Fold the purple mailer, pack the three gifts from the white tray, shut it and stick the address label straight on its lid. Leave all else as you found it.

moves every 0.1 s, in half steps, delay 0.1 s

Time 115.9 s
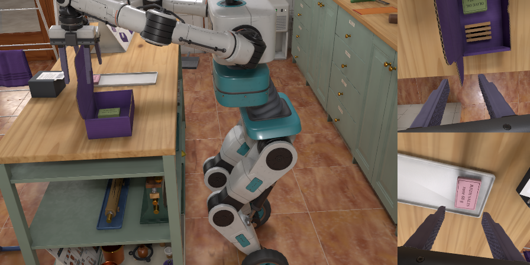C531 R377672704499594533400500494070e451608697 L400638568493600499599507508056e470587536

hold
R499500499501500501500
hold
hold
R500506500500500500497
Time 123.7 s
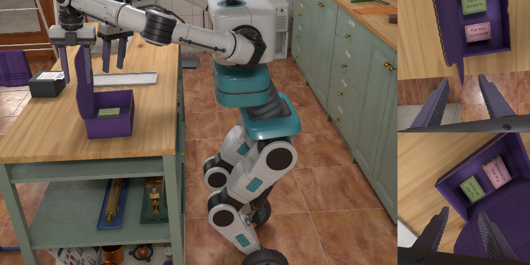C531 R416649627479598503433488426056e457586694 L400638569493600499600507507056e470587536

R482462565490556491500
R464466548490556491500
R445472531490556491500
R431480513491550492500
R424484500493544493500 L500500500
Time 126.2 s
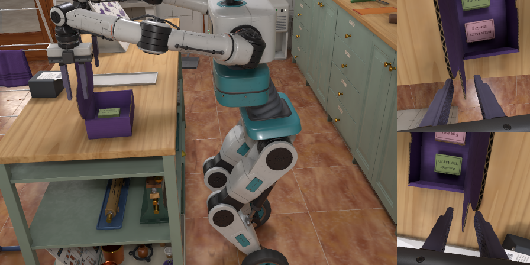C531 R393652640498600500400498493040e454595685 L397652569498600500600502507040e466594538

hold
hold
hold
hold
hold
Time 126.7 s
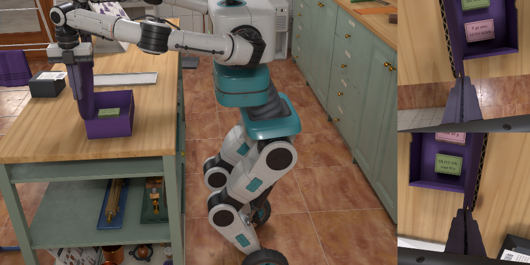C531 R393652640498600500400498493002e454595684 L398652569498600500600502507002e466594538

hold
R500500500500500503500 L501500499500500503500
R503500500499500507500 L504500498500500506500
R508500500499512507500 L508500500500488506500
R514500499497534503500 L514500502503466503500
R517500499497548500500 L516500504503450500500
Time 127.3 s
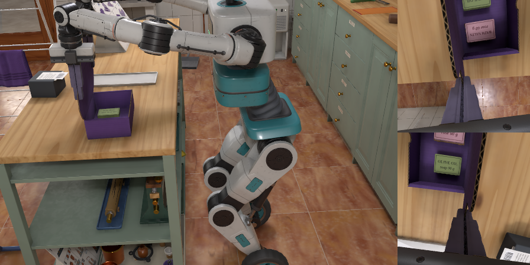C531 R394652640495600499400495497002e454594688 L399652569495600499599505511002e468593535

R517500496497552500500e505486513 L516500506503446500500
R515500495497552500500e506484508 L516500506503448500500
R517500494496554499500 L516500509503448500500
R515500492496554499500 L515500511503446500500
R515500489496554499500 L513500512503446500500e506488500
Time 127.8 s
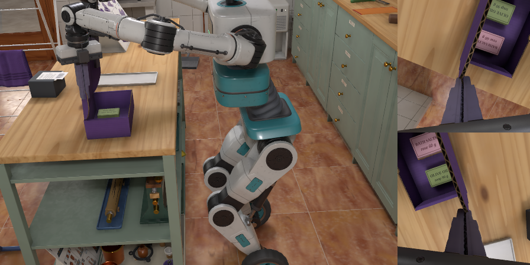C531 R398652639494600499411495545002e455591692 L403652570495600499582505556002e470592532

R514500488497554500500 L513500512503446500500e504486501
R512500487497552500500 L512500514503448500500
R511500485496552499500 L509500514503448500500
R509500484496552499500 L506500517503446500500
R509500484496554499500 L505500515503446500500
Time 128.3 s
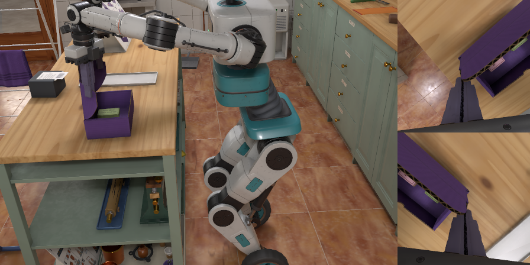C531 R402652636494600499444497583002e456589692 L406652574495600499544503590002e472589531

R506500484497554500500 L504500517503448500500
R505500483497552500500 L502500518503448500500
R502500483497552497500 L501500517503446500500
R507504487497540506500 L506504514502460507500
R520510496497520521500 L519512506500482521500e530482465
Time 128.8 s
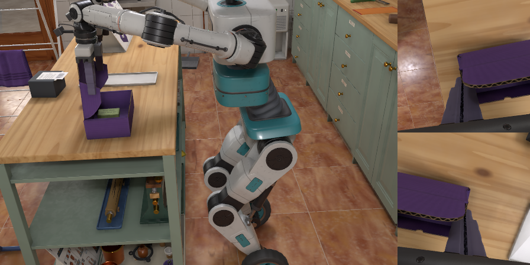C531 R403652631495600500492500600002e456587688 L407652579495600500494500600002e471588534

R528518502497504530500 L528518502499496531500
R530522503499500531500 L531522501499500531500
R528524502497500530500e524466533 L528526502497500530500
R528528502498500528500 L527528500498500528500
R527530503498502526500 L527530500498500526500
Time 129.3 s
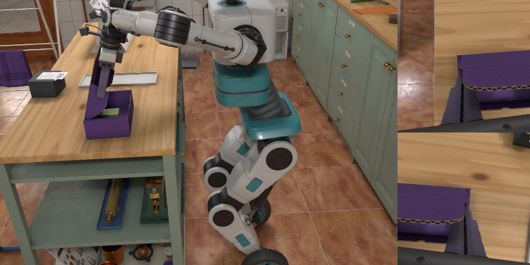C531 R410656631466594497500503600002e462578700 L414656580466594497487498599002e481585522

R526534502498502526500 L524534500498500526500
R523538502498500526500 L521538500498498526500
R521540503500500524500 L520540499498498523500e497512494
R519544503500500521500 L517542499497500521500e487518502
R517546502500500521500 L514544499497500521500e479530502
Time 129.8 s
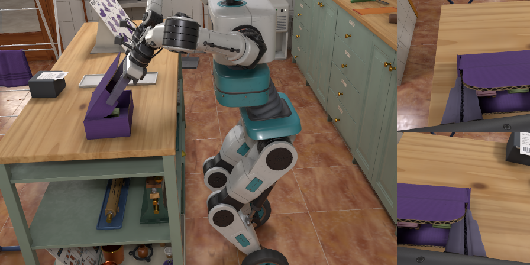C531 R415663631436577495498505600002e466572698 L419664580437577495487495599002e485587516

R513540501499500513500 L511538500498500514500e480526504
R508528500500500500500 L506526500500500500500
L503516500
hold
hold
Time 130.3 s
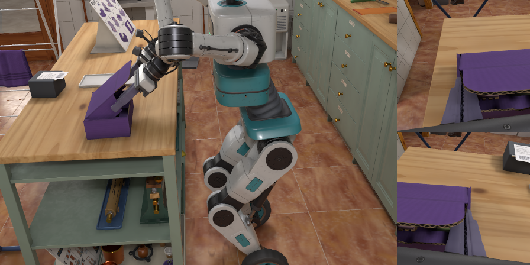C531 R417668631424564494497506600002e463575691 L421669580424565495488494599002e482592517

L497502500500500500500
hold
L497500500
hold
L500500500500500500500
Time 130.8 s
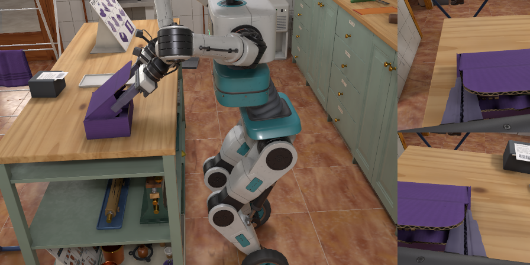C531 R417669631424565494497506600002e463575691 L421669580424565495488494599002e482593517

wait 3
R503512500500500492528 L499500501500500500540
L499500501500500500540
L497500500500500500540
L499500499500500500540
L500500500500500500540
L500502500500500500519
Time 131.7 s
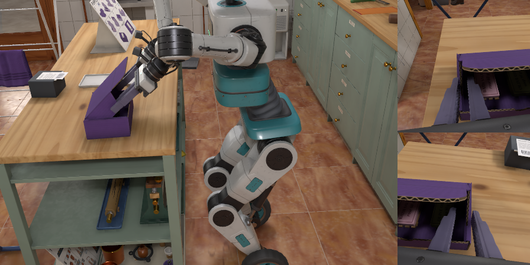C531 R418670631426567494497506600030e463575691 L421669580424565495488494599025e482593517

R500500500501502499500
hold
R499502501501500501500 L504498498500500494500
R500506506503496503500 L523484499499500477500e519488488
R505510510506494505500 L540470501501500469500e530480482
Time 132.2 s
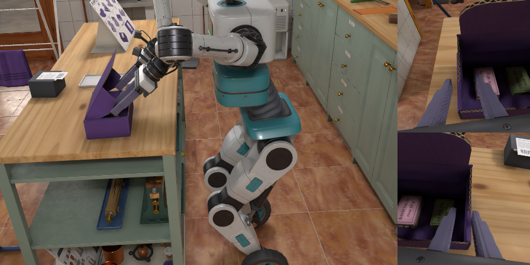C531 R418670631427568495498505600030e463575691 L422669580425566495488494599044e482592517

R503512511505494507500 L545462501500504470500e535474483
R496518507503496506500 L539452490494516468500
R489522506504498504500 L532440477490530466500
R482520502 L515438465485548472500
R480518501 L497446453481560480500
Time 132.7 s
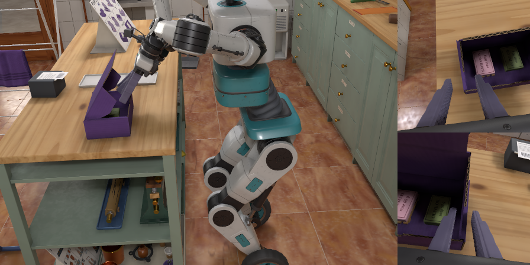C531 R417674634424564495494501600030e461578690 L432656578448585499499501600044e494587510

R487512499 L481450456481564482500
L470450464479566484500
R500500500 L455450478478566483500
L440450491478566483500e448468548
L428452502478564485500
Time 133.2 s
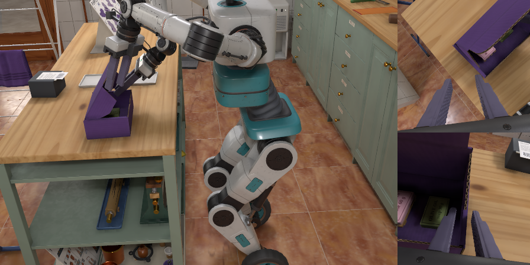C531 R414677633423564495494500600030e460580690 L426641568467594509557512581044e498587507

L422452505478564485500
L425454507481560485500e426474592
L428456507482556487500e435476601
L436464520484550491500
L443478545486542492500
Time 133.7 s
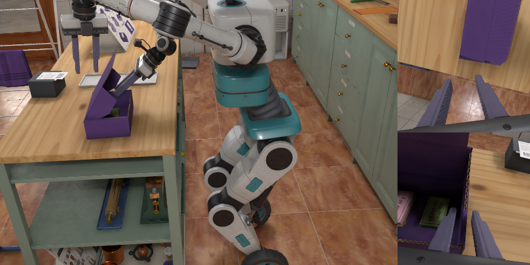C531 R414677634423564495494500600030e460580690 L406628569488599505594510532044e478580530

L453492566487532493500
L471510590493518499500
L486520593
L492514553
hold
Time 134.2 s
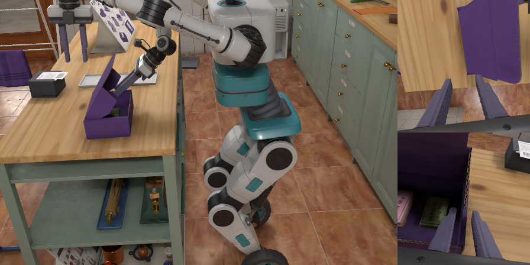C531 R414677634423564495494500600030e460580690 L396627589494600500600506506044e466582559

L499500499
hold
R499500501500500500470 L504500501499500501516
R496500504 L518506501
R494500503 L531512501500500503500
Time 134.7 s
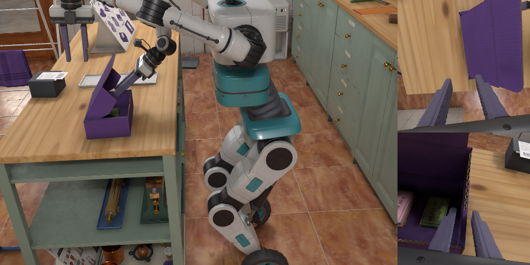C531 R414677634423564495494500600030e460580690 L396628591493600499600507507044e466581559

R496500502 L537514504500500506500
R499500501 L540514504500500506500
L538514505
L537516504501500501500
L536518503500500503500e518492468
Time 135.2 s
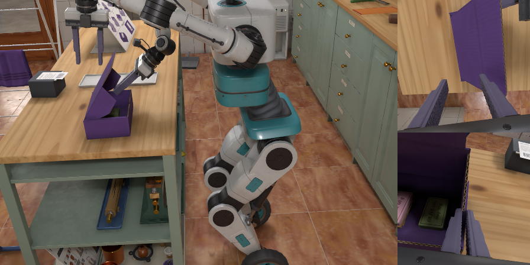C531 R414677634423564495493500600008e460580690 L406632592489599499599511507060e470579546

Re504494496 L534520501e517492472
L533522503501500501500
L531524501500500503500
L528530502
L524536500499500501500
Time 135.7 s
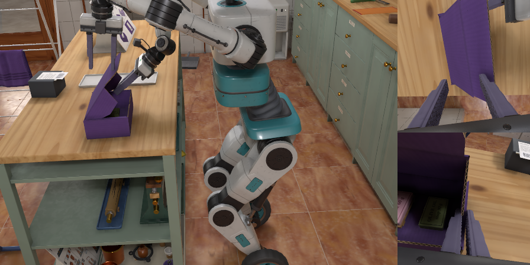C531 R414677634423564494493500600008e460580690 L415637593485599499599515507060e475578538

L518544501
L516546501500500500500
L516546501
L511544500
L500546500501500496500
